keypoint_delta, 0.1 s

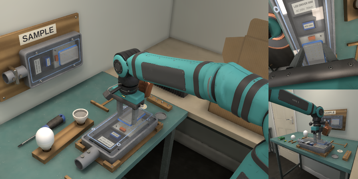R 8 674 833, 1 100 0, -79 1 62, 55. Camera 751, 3 55 83, 100 -5 0

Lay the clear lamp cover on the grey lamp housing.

R500502500493499506509499494
